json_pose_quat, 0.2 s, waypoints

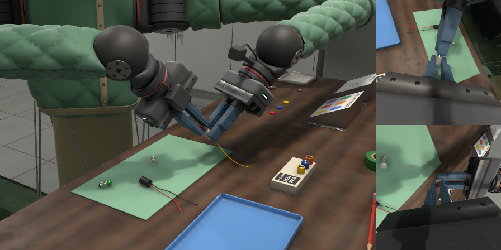R 665 227 88, -23 66 -71, -43 59 68, 10. L 655 254 69, 23 -67 -71, -94 -33 0, 13. Camera 1432 71 400, -91 16 -37, 17 99 1
{"right": {"position": [0.665, 0.227, 0.088], "rotation": [0.022, 0.251, -0.891, -0.378], "gripper": 0.010}, "left": {"position": [0.655, 0.254, 0.069], "rotation": [0.222, 0.753, -0.535, 0.312], "gripper": 0.013}}

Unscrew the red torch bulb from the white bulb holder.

{"right": {"position": [0.665, 0.227, 0.087], "rotation": [-0.073, 0.472, -0.795, -0.374], "gripper": 0.007}, "left": {"position": [0.656, 0.254, 0.069], "rotation": [0.221, 0.754, -0.534, 0.313], "gripper": 0.000}}
